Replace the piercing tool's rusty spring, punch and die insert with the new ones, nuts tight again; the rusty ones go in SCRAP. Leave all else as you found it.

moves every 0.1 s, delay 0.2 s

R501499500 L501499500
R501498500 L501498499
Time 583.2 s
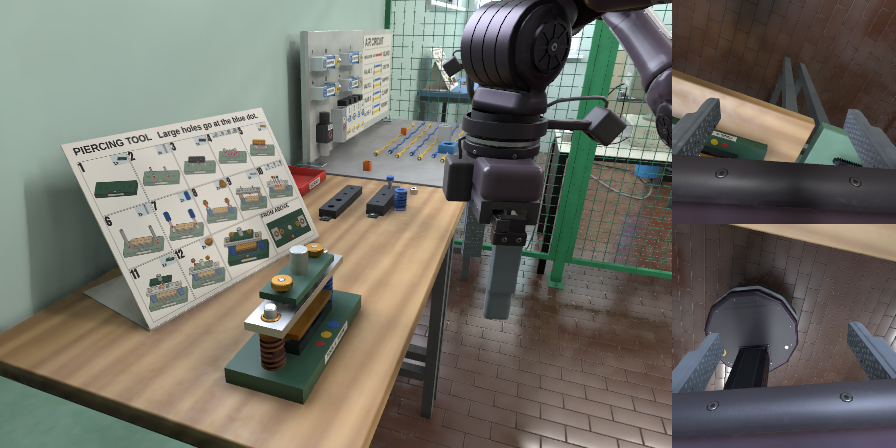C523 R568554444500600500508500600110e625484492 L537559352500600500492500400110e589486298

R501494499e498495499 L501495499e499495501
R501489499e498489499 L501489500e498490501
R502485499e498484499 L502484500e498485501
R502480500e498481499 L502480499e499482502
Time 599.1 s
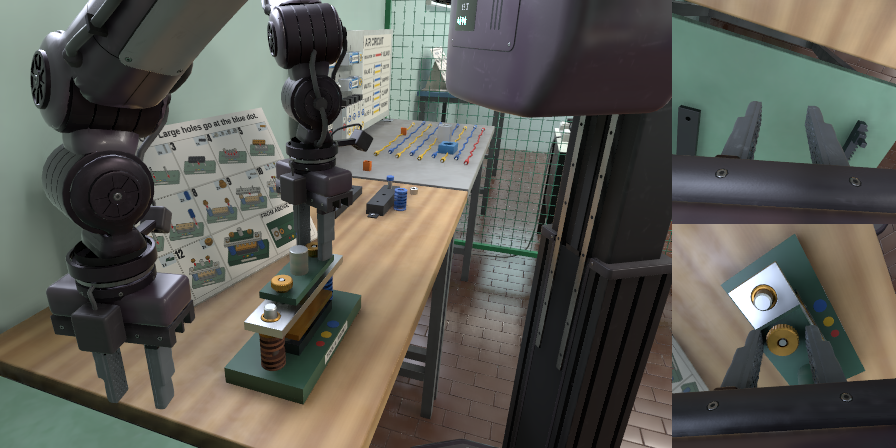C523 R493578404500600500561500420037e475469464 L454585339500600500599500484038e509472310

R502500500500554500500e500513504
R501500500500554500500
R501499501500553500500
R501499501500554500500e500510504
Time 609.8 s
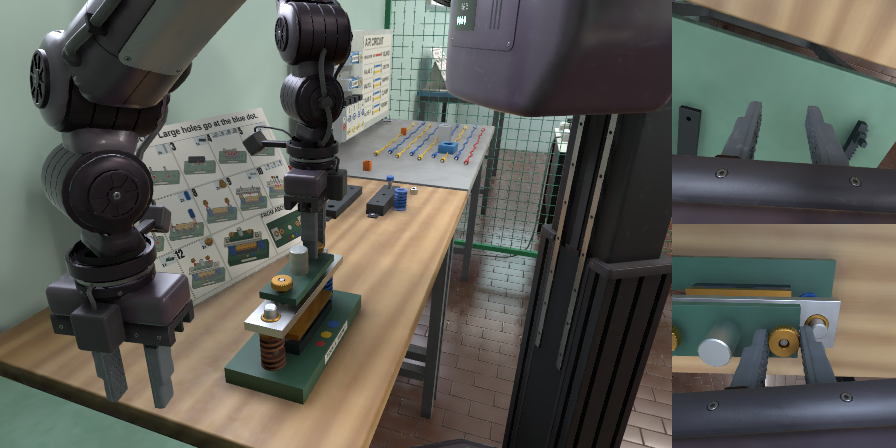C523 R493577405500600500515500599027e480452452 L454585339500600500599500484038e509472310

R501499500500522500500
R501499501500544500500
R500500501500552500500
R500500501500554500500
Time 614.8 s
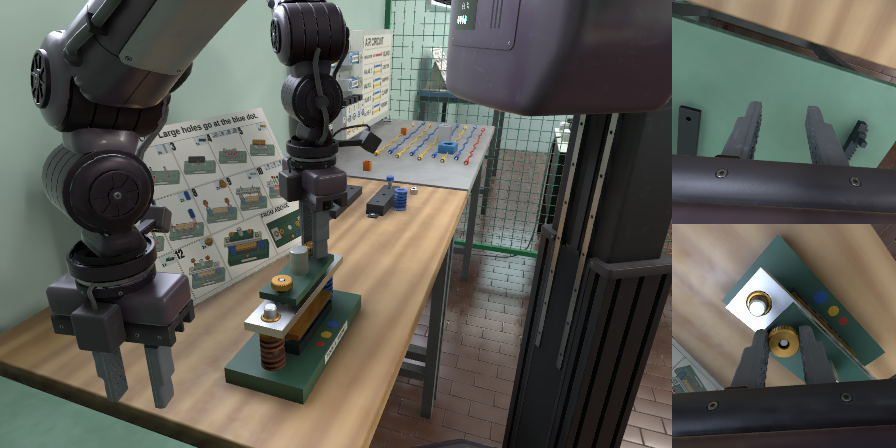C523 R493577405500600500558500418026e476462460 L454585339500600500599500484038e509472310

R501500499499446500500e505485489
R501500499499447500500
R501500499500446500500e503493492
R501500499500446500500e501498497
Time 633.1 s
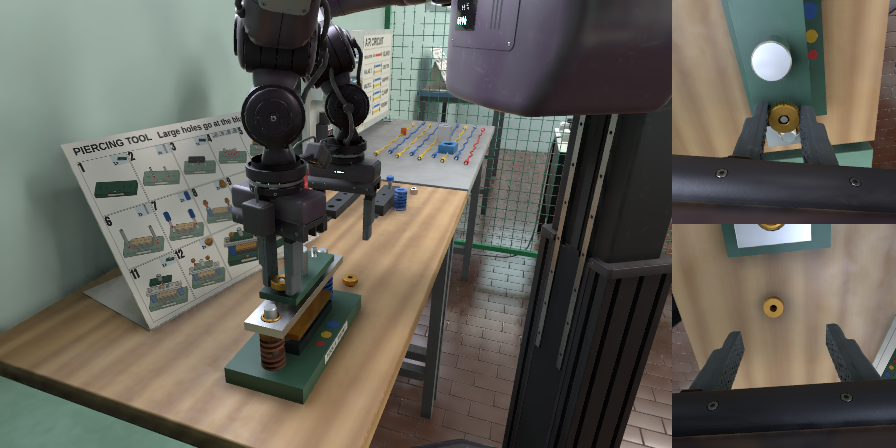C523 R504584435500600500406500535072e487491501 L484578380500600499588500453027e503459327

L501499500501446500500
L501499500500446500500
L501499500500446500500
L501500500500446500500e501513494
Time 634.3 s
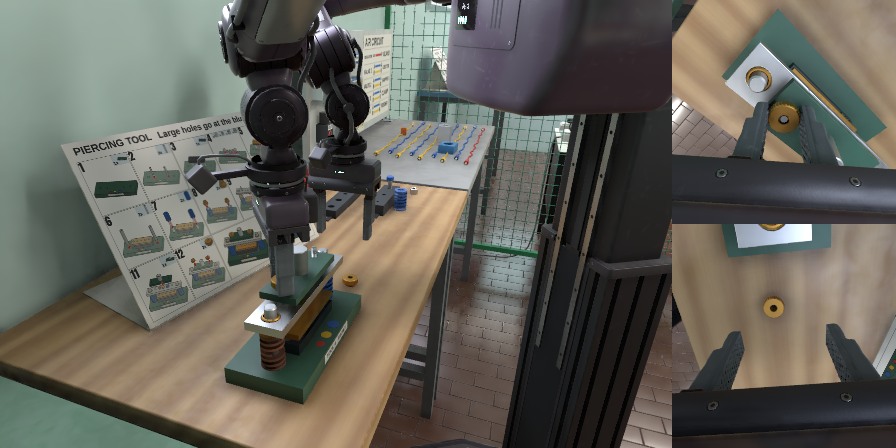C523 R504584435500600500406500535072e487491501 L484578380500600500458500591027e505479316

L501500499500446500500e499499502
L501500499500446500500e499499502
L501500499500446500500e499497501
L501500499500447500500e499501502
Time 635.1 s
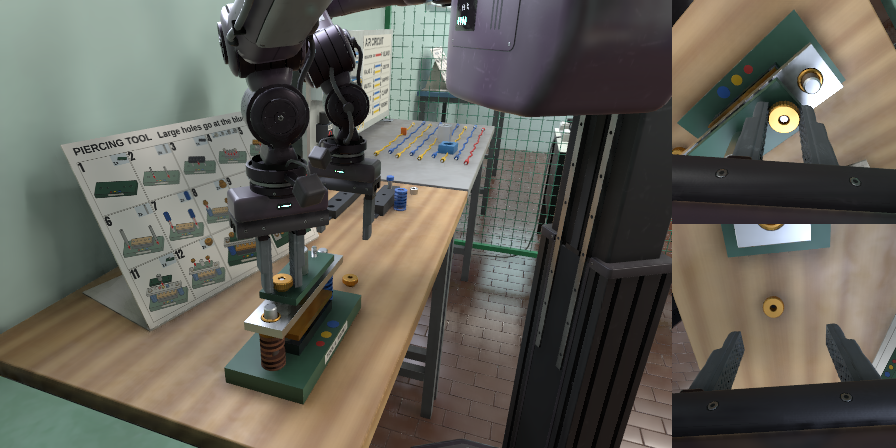C523 R504584435500600500406500535072e487491501 L484578380500600500413500450027e505481315

L501500499500450500515e501505498
L501500499500469500510
L501499499500493500500
L501499499500521500500
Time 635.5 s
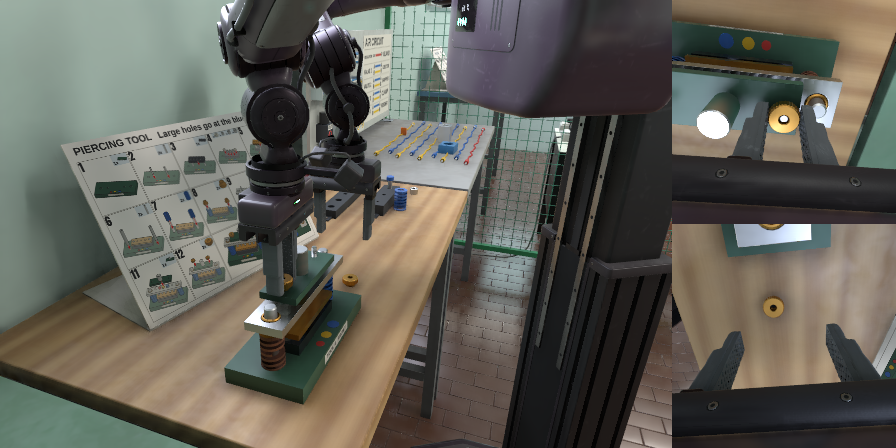C523 R504584435500600500406500535072e487491501 L484578380500600500476500403027e506482315

L501499500500544500500
L502499501500553500500e497488505
L502499501500554500500
L501500500500554500500e497486506
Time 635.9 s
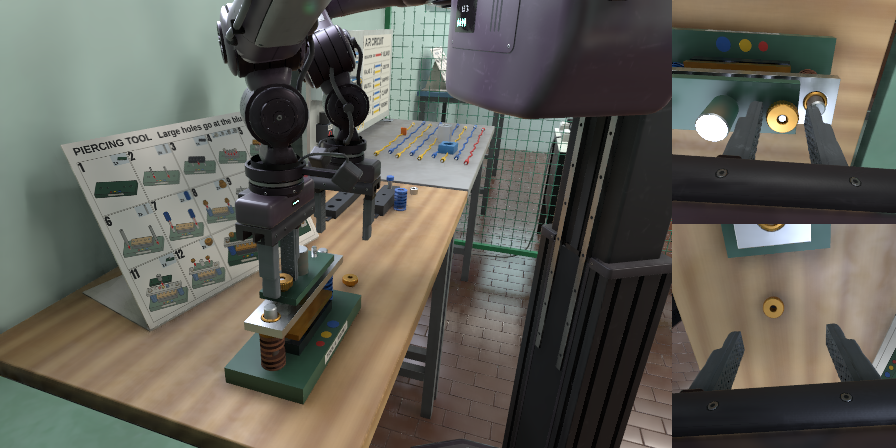C523 R504584434500600500406500535072e487491501 L484578380500600500453500412037e505481316

L501500499500554500500
L501499499500554500500
L502499500500554500500e498486507
L501499500500553500500
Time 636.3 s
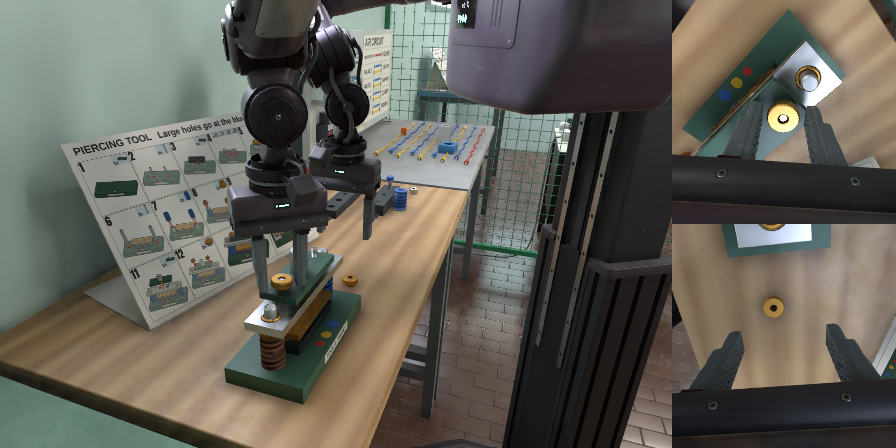C523 R504584435500600500406500535072e487491501 L484578380500600500403500476037e504474318

L501499500500553500500
L501499499501554500500e499485508
L501500499501554500500
L501499500500554500500
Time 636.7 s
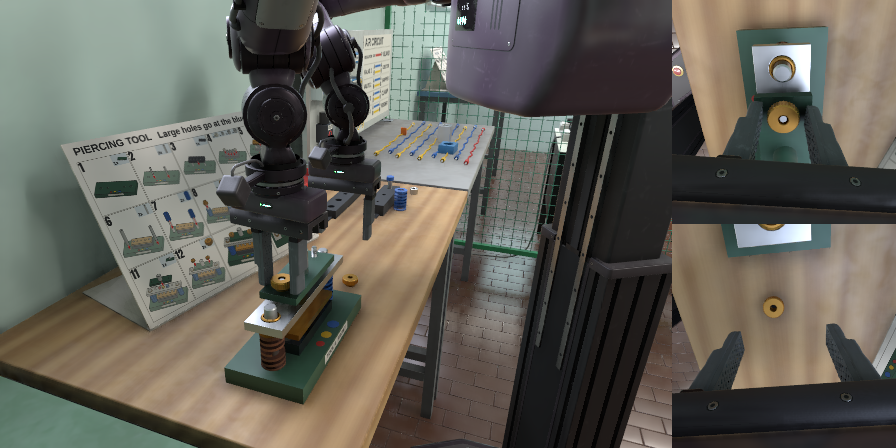C523 R504584435500600500406500535072e487491501 L484578380500600500416500555037e503469321

L501499500500554501500
L501499500500554500500e499484513
L502500499500554500500
L501499499501553500500e500494506
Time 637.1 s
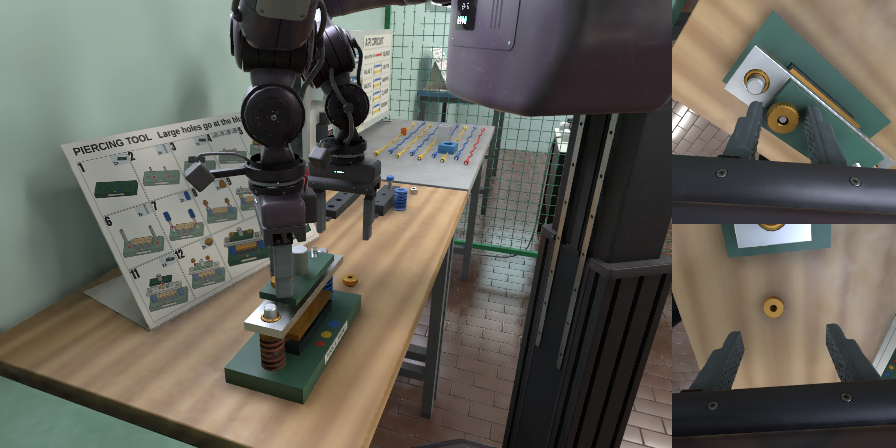C523 R504584435500600500406500535072e487491501 L484578380500600500484500599037e503462325

L501499499501554500500
L501499499500554500500e500500501
L501499500500554500500e499503501
L501500500500554500500e499502500
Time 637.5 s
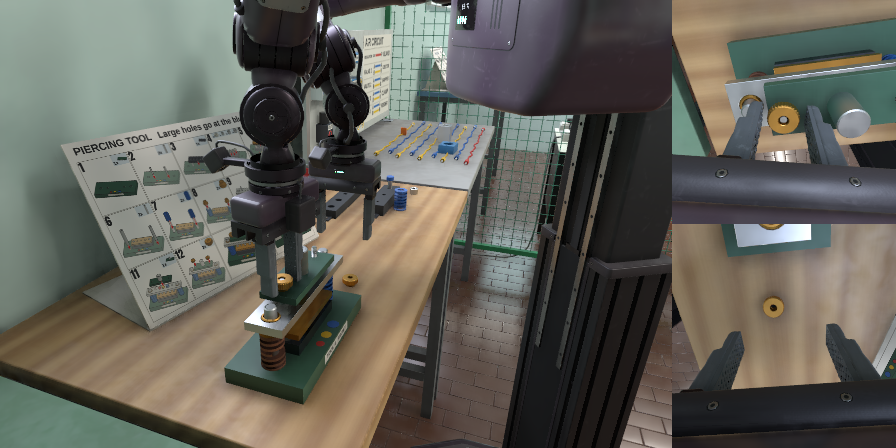C523 R504584435500600500406500535072e487491501 L484578380501600500563500578037e503457328

L501499499500554501500e500501499
L501500499500553500500e500500500
L501499499500554500500e500501499
L501499500500554500500
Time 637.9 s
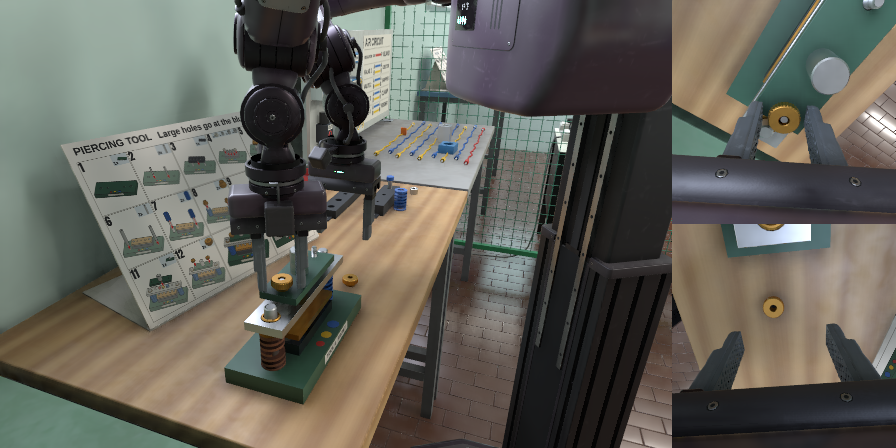C523 R504584435500600500406500535072e487491501 L484578380500600500600500506037e503458328

L501500500500550500483
L501500500500531500500
hold
hold
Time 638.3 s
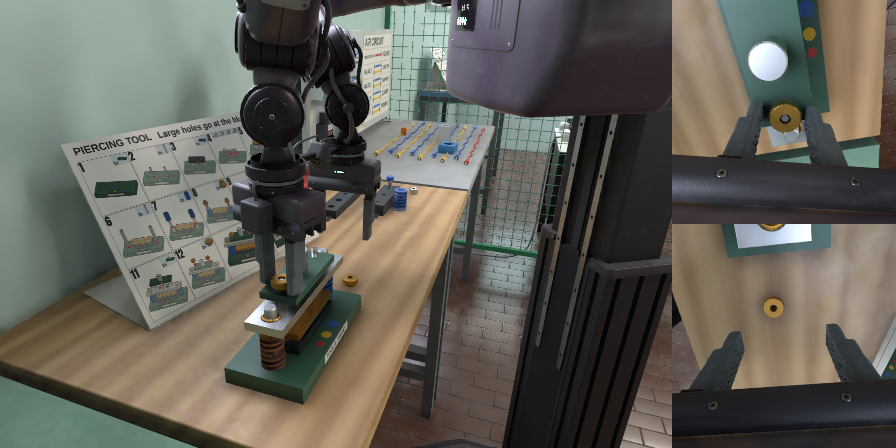C523 R504584435500600500406500535072e487491501 L484578380500600499574500432037e503455331

L501499499501500500500
hold
L501499499500500500500
hold
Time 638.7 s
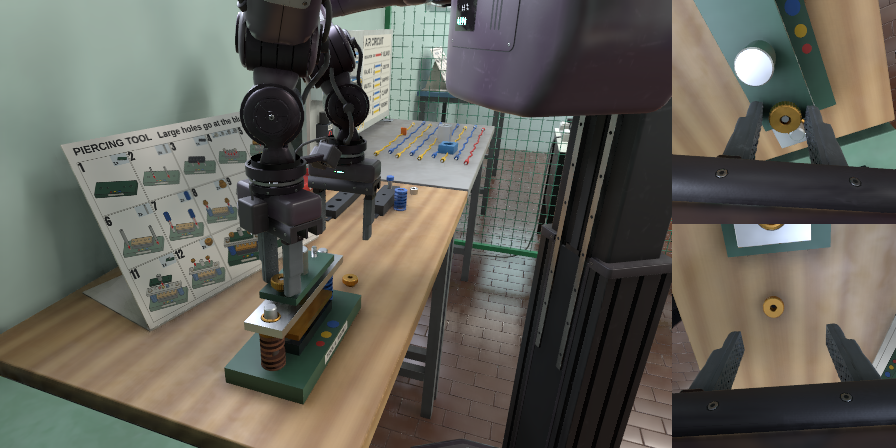C523 R504584435500600500406500535072e487491501 L484578380500600500567500426037e503455331

hold
hold
L501500500500477500500
L501500500500454500490
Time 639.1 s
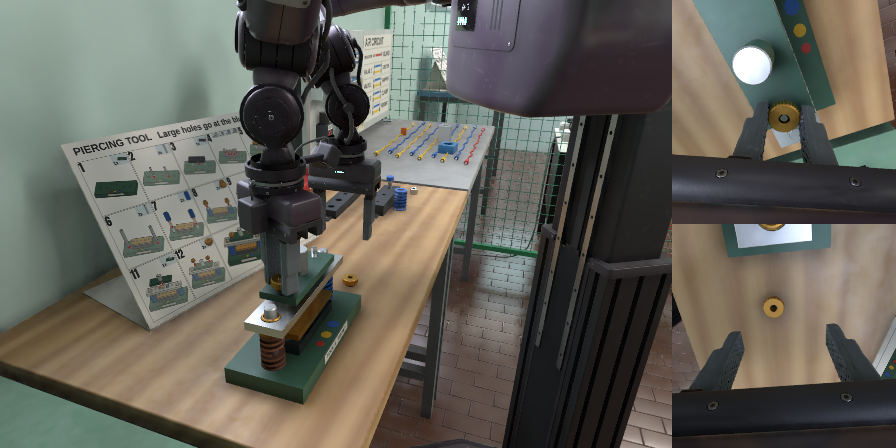C523 R504584435500600500406500535072e487491501 L484578380500600500567500426027e503454331

L501500500500446500500
L501500500500446500500
L501500500500446500500
L501500500500446500500
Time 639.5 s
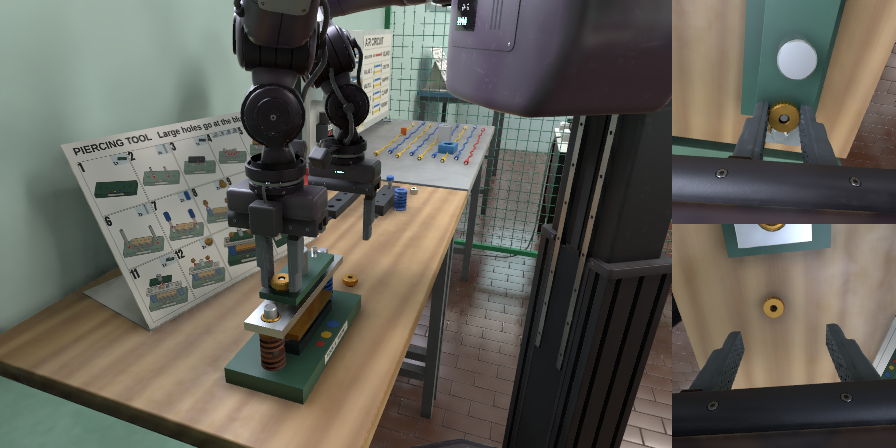C523 R504584434500600500406500535072e487491501 L484578380500600500598500482026e503459327

L501500500500445500500
L501500500500446500500e500515494
L500500500500446500500
L500500500500446500500
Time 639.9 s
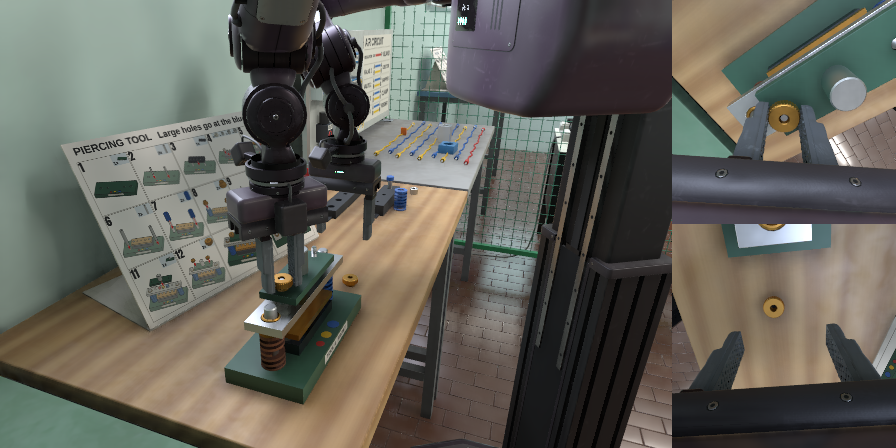C523 R504584435500600500406500535072e487491501 L484577380500600500579500561026e503467321

L500500500500446500500
L500500500500446500500e501513496
L500500500500446500500
L500500499500446501500
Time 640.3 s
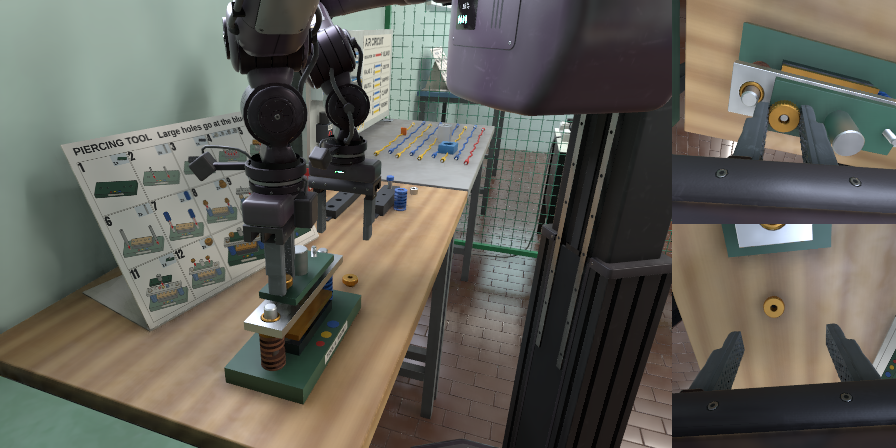C523 R504584435500600500406500535072e487491501 L484577380501600500509500600026e504473318

L500500499500446501500
L500500499500446500500e502512496
L500500499500446500500
L500500499500446500500e500503500
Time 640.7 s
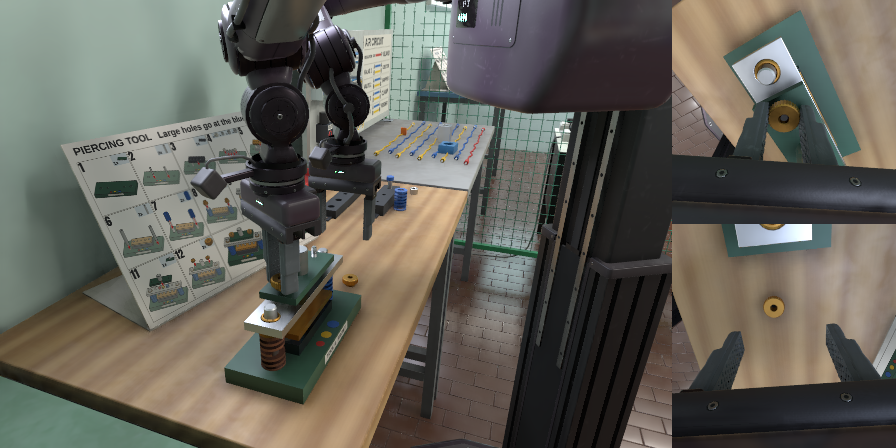C523 R504584435500600500406500535072e487491501 L484577380500600500433500574026e505479316

L500500499500446500500e500500500
L501500499500446500500e499497501
L501500499500446500500e499499502
L501500499500446500500e500502500
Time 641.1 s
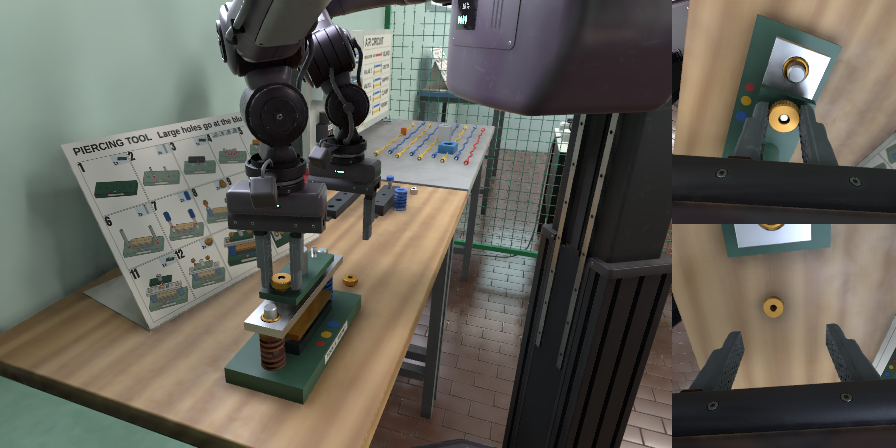C523 R504584435500600500406500535072e487491501 L484577380500600500401500489026e505481315

L501500499500446500500e499497501
L501500499500446500500
L501501499500446500500
L501501499500450500514e501511500
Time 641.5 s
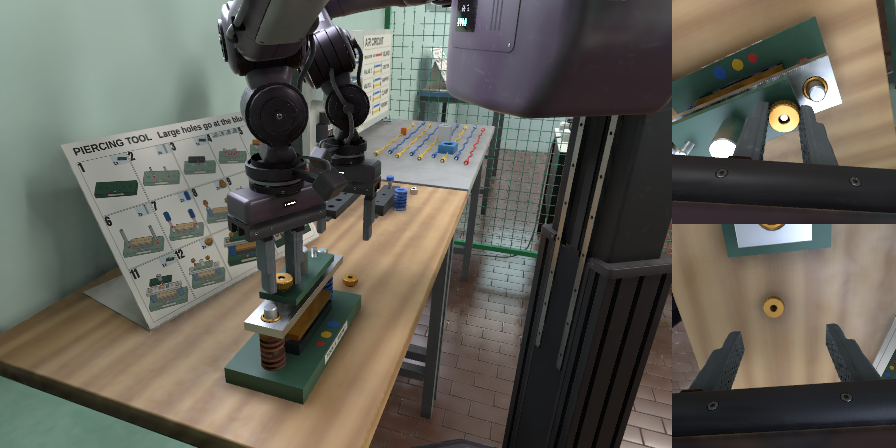C523 R504584435500600500406500535072e487491501 L484577380500600500433500426026e505480316

L501500499500469500511
L502500500500493500500e499496501
L502500500500521500500e496484506
L502500500500544500500
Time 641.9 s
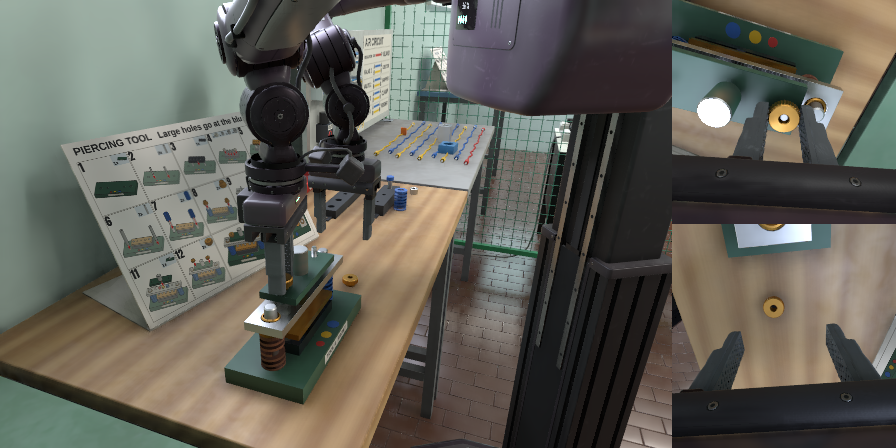C523 R504584435500600500406500535072e487491501 L484577380500600500485500401026e506484315

L501499500500553500500e497483505
L502499500500554500500
L501498500500554500500
L501499499500554500500
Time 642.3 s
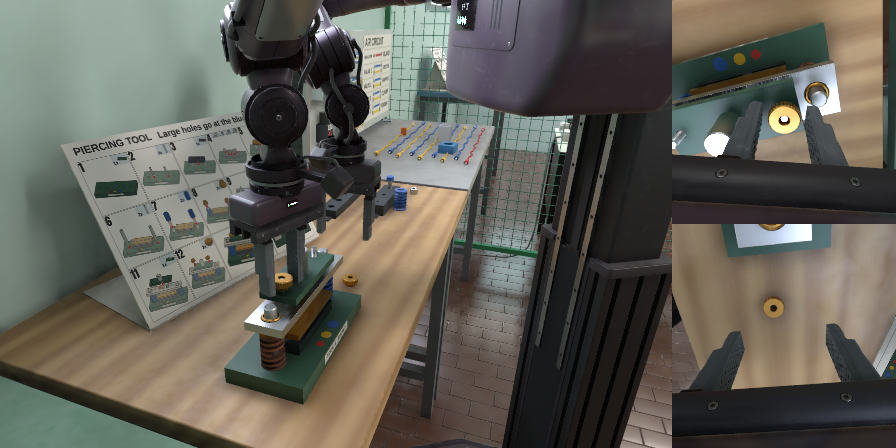C523 R504584435500600500406500535072e487491501 L484578380500600500428500430037e505477317

L501499499500554500500
L501500499500554500500
L501499500501554501500
L501499500500554500500
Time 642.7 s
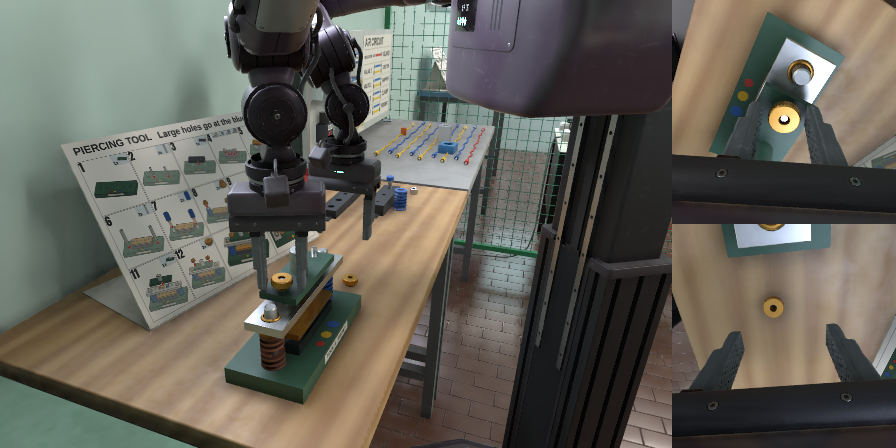C523 R504584435500600500406500535072e487491501 L484577380500600500400500507037e504472319

L501499499500554500500e498484510
L501500500500553500500
L502499500500554500500
L501499500501554500500e500484509
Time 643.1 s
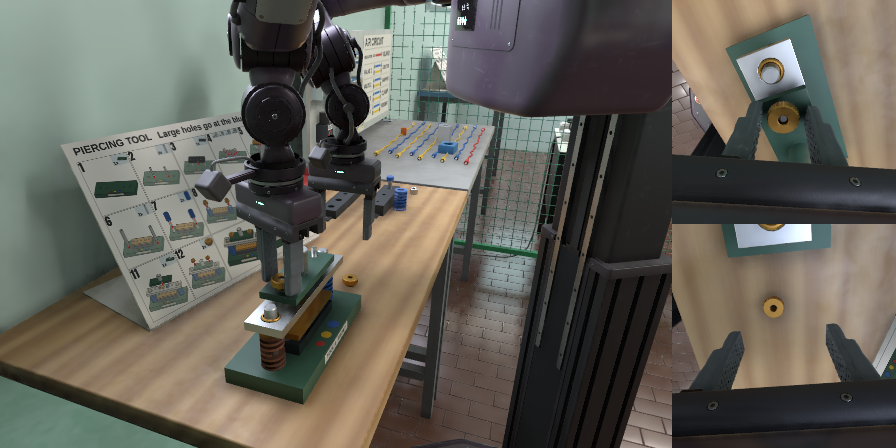C523 R504584435500600500406500535072e487491501 L484577380500600500438500578037e503466322

L501499499501553500500
L501500499500553501500
L501499500500554501500
L501499500500554500500e500498501
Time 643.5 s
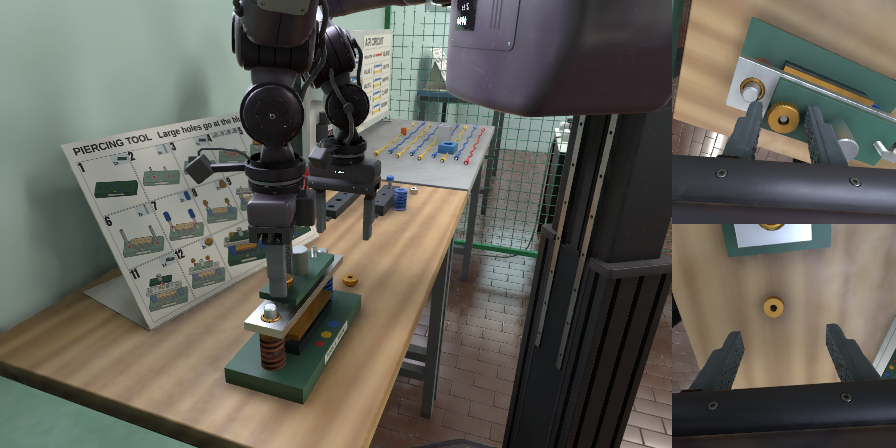C523 R504584435500600500406500535072e487491501 L484577380500600500525500597037e503458327

L501499499500554500500
L501500499500554500500e499502501
L501499500500554500500e499501500
L502500500500554500500e499503500
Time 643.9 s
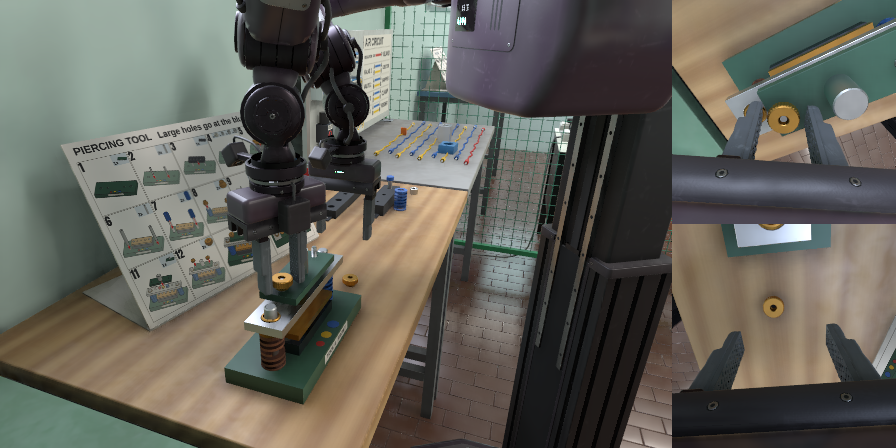C523 R504584435500600500406500535072e487491502 L484577380500600500583500555037e503457329

L501500499500554500500e500502499
L501500499500554500500e500500501
L501499499500554500500e500501499
L501499500500550500483
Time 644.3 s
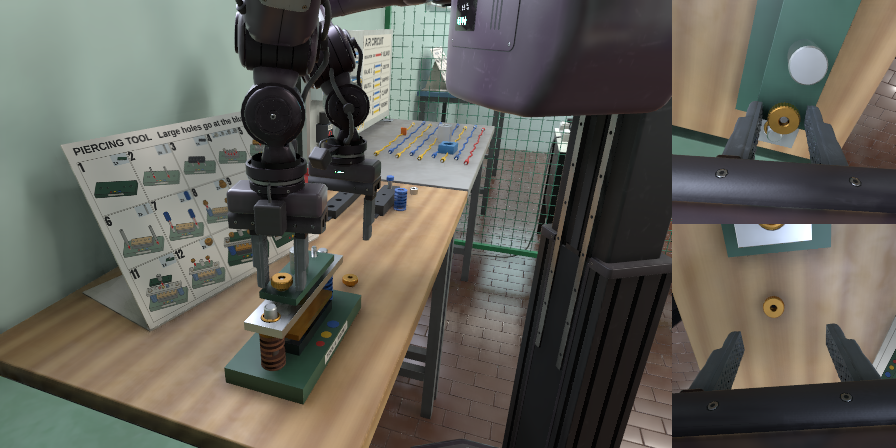C523 R504584435500600500406500535072e487491501 L484577380500600500597500476037e503457329

L501499500500531500500
L501499500500511500500
hold
hold
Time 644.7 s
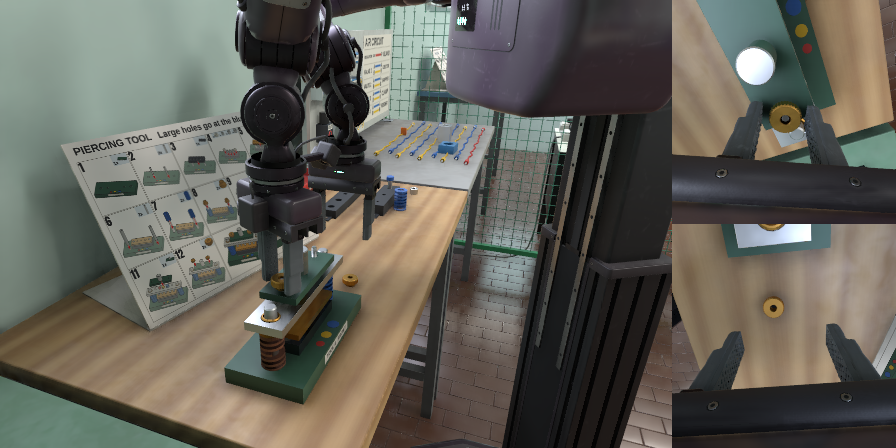C523 R504584435500600500406500535072e487491501 L484577380500600499567500426037e503456330

hold
hold
hold
L501500500500477500490
L501500500500454500500
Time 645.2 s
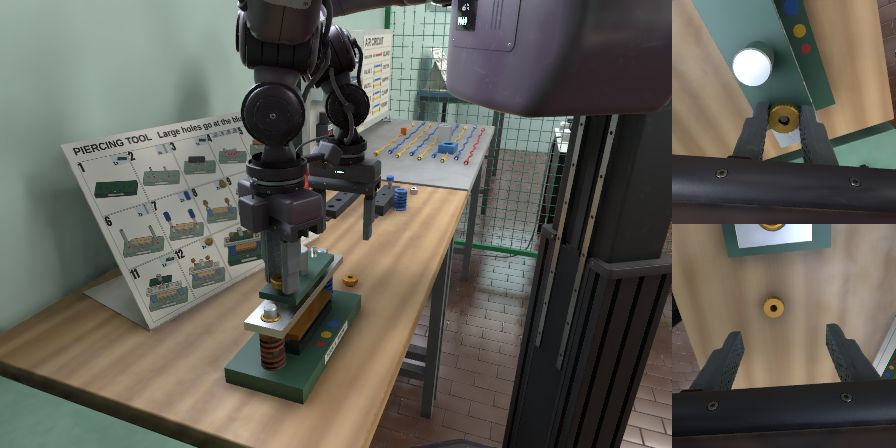C523 R504584435500600500406500535072e487491501 L484577380500600499567500426027e503456330

L501500500501446500500
L501500500501445500500
L501500500500446500500
L501500500500446500500
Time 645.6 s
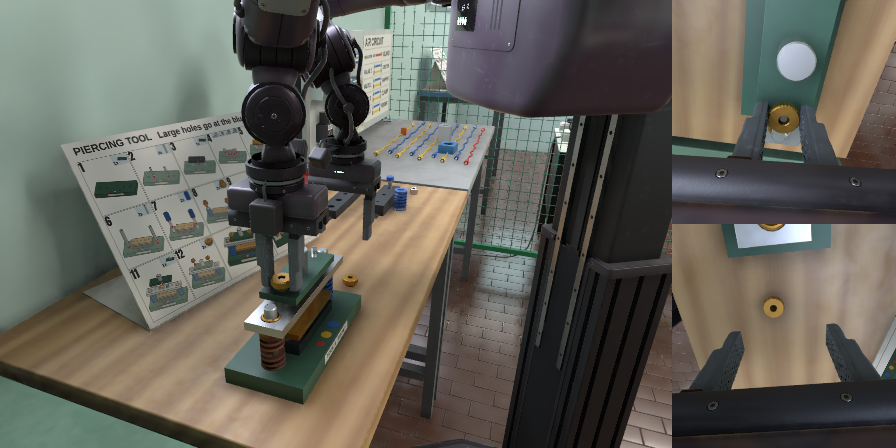C523 R504584435500600500406500535072e487491501 L484577380500600500598500482027e503460326

L501500500500446500500
L501500500500446500500
L501500500500446500500e501513493
L501500500500446500500
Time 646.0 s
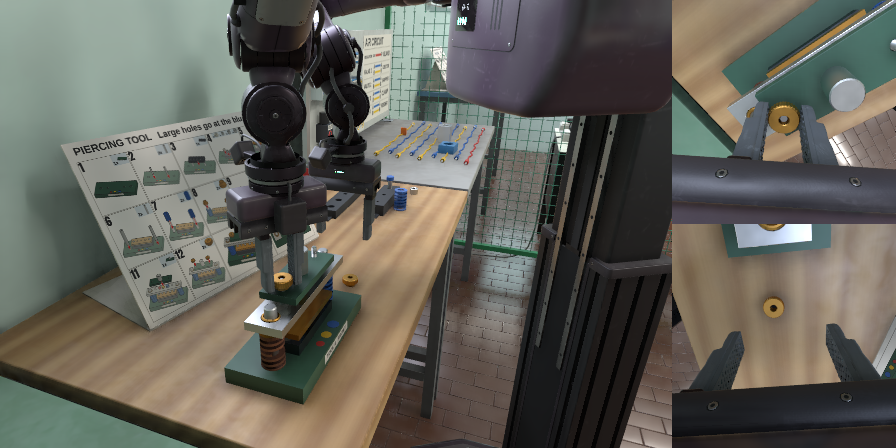C523 R504584435500600500406500535072e487491502 L484577380500600500580500561027e503468321

L501500500500446500500
L501500500500446500500
L501500500500446500500e502513495
L501500500500446500500
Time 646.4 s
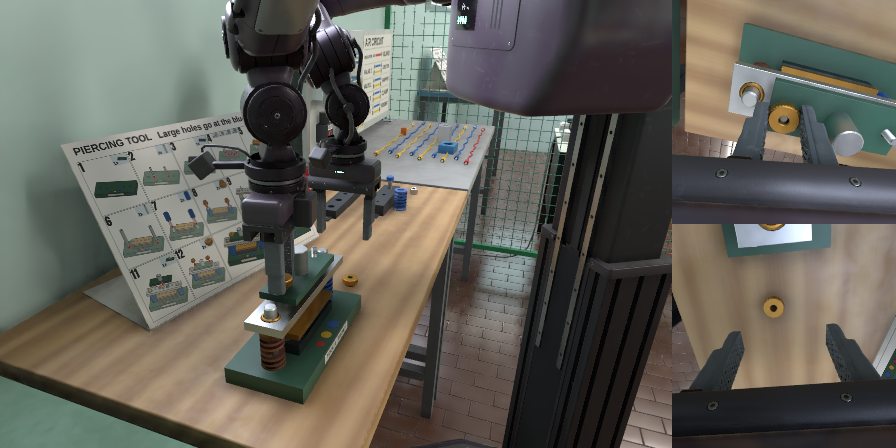C523 R504584435500600500406500535072e487491501 L484577380500600500509500600027e504474318

L501500500500446500500
L501500500500446500500e502510496
L501500500500446500500e500502500
L501500500500446500500e499501502
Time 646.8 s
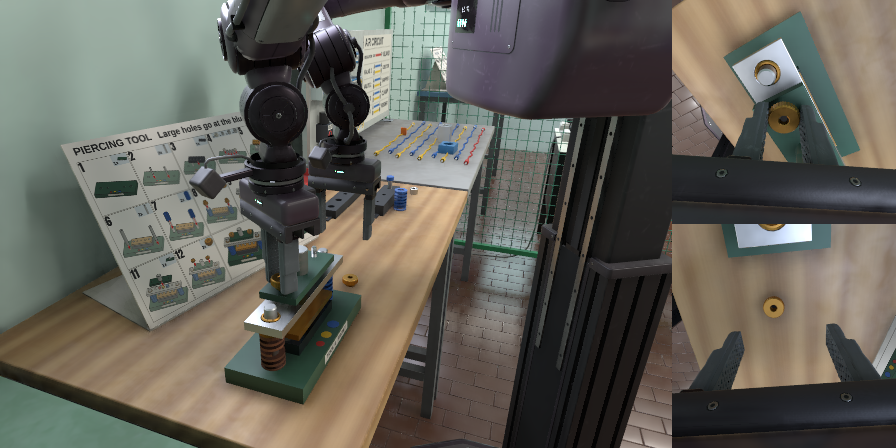C523 R504584434500600500406500535072e487491502 L484577380500600500425500566027e505481315

L501500500500446500500e498499503
L501500500500446500500e498499503
L501500500500447500500e500502500
L501500500500447500500e499499501
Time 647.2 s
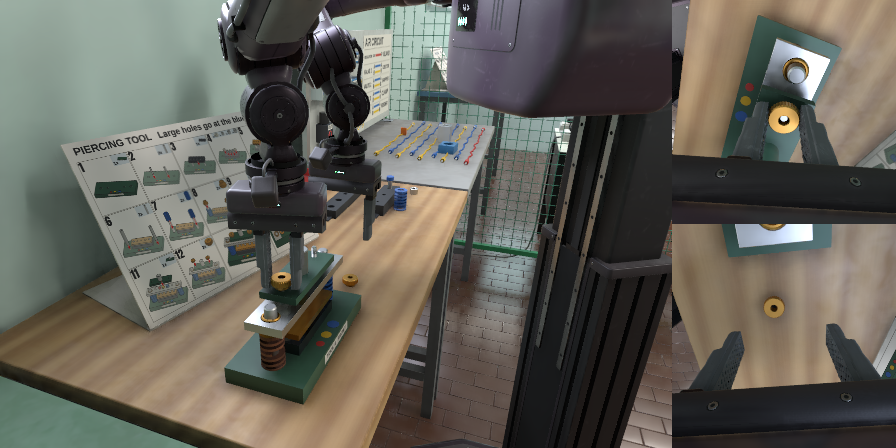C523 R504584435500600500406500535072e487491501 L484577380500600500400500499027e505480315

L501500500500446500500
L501501500500446500500e500503500
L501501500500446500500e498498503
L501501500500450500515
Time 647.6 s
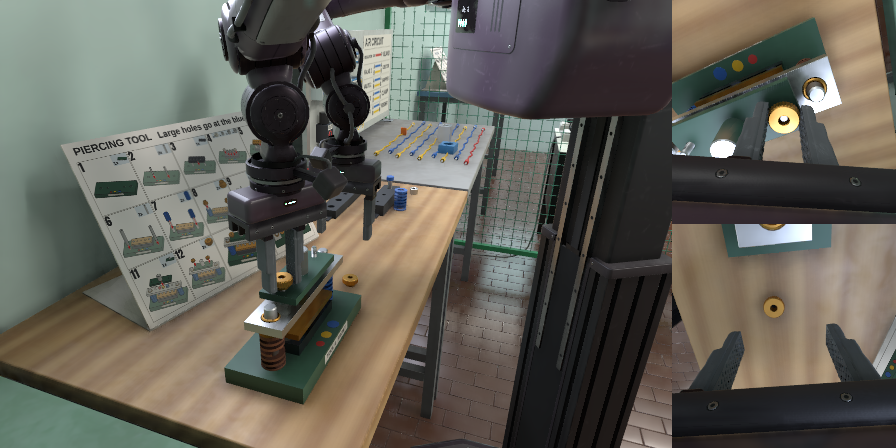C523 R504584435500600500406500535072e487492501 L484577380500600500433500426027e505481315

L500500500500468500510
L500500500500493500500
L500500500500522500500
Re501500500 L502499500500544500500e498488503
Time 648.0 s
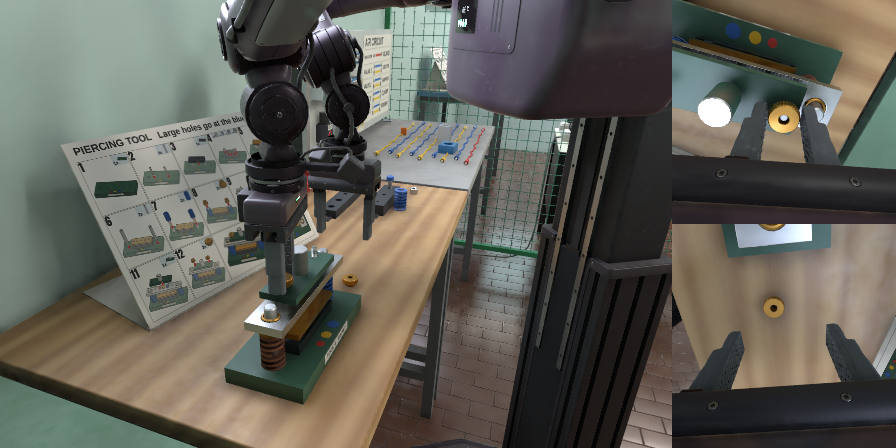C523 R504584434500600500406500535072e487492502 L484577380500600500483500401042e505482315

L502498499500552500500
L502499500501554500500
L501500500501554500500e498486505
L501499499500554500500
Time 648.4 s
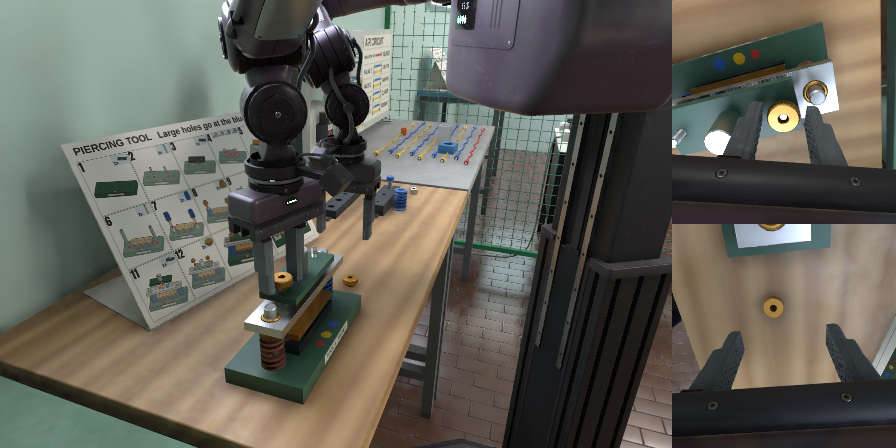C523 R504584435500600500406500535072e487491502 L484577380500600500428500431037e505478316

L501499499500554501500
L501500500500554501500
L501499500500554500500e498485508
L501499499500553500500
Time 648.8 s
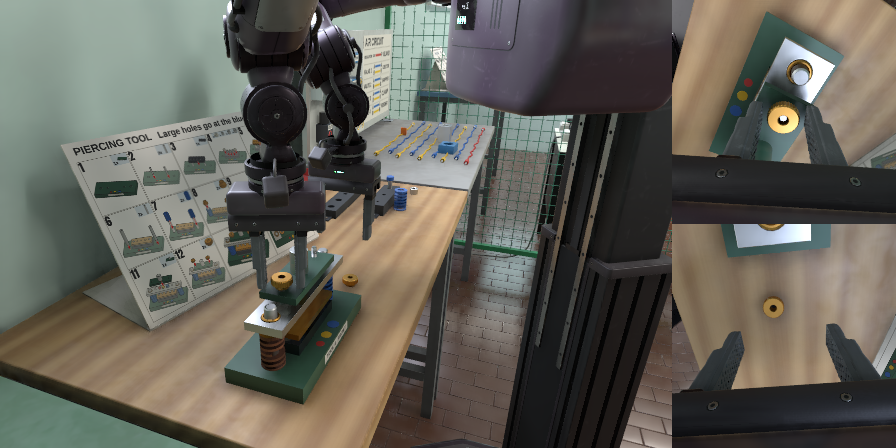C523 R504584435500600500406500535072e487492502 L484577380500600500402500517037e504471319

L501499499500553500500
L502499500500554500500e498486511
L501499500500554500500
L501499500501554500500e499485512
